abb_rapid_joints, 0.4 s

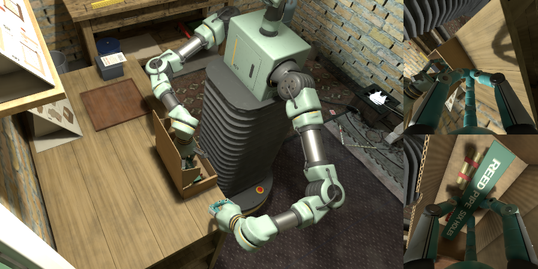R joints 75 -5 -89 85 110 -111 127, 423 126 854, 0 0 -100, 100 -2 0, 39, tips 0 -32 152, 22 13 146, -22 13 146. L joints 28 65 -24 86 146 -108 -49, 422 371 892, -2 -71 -71, 2 71 -71, 0, tips 0 6 146, 6 -5 147, -7 -5 147. Torso joints 360. Base. Camera 732 675 1860, -35 -50 -79, -87 49 7
T_ROB_R: MoveAbsJ [74.7,-5.0,-88.9,85.0,110.4,-110.7,126.8], vmax, fine, tool0;
T_ROB_R: g_MoveTo 39.1;
T_ROB_R: Set_thumb [0.0,-31.6,151.7];
T_ROB_R: Set_index [22.0,13.1,146.3];
T_ROB_R: Set_middle [-21.8,13.2,146.2];
T_ROB_L: MoveAbsJ [28.0,64.6,-24.5,86.3,146.4,-107.9,-48.8], vmax, fine, tool0;
T_ROB_L: g_MoveTo 0.0;
T_ROB_L: Set_thumb [0.0,6.1,146.1];
T_ROB_L: Set_index [6.5,-5.1,147.2];
T_ROB_L: Set_middle [-6.5,-5.1,147.3];
Set_torso [360.3];
Set_base [0.0,0.0,0.0];

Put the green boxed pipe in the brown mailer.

T_ROB_R: MoveAbsJ [71.8,-5.0,-88.5,84.1,107.2,-110.7,125.8], vmax, fine, tool0;
T_ROB_R: g_MoveTo 23.9;
T_ROB_R: Set_thumb [0.0,-20.5,149.0];
T_ROB_R: Set_index [19.0,5.6,144.3];
T_ROB_R: Set_middle [-18.6,5.5,144.1];
T_ROB_L: MoveAbsJ [27.8,64.5,-24.5,86.2,146.3,-107.8,-48.9], vmax, fine, tool0;
T_ROB_L: g_MoveTo 0.3;
T_ROB_L: Set_thumb [0.0,1.8,145.2];
T_ROB_L: Set_index [2.5,-2.6,144.6];
T_ROB_L: Set_middle [-1.0,-2.1,144.1];
Set_torso [361.2];
Set_base [0.1,0.0,0.0];
